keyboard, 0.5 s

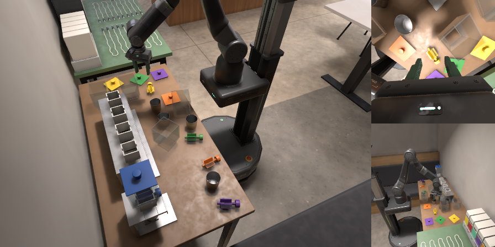R -234 737 992, -1 100 -1, -96 -1 28, 54. Base. Camera 912, -1 76 65, 100 1 0

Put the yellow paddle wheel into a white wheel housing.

> d10 f57 w62 q20
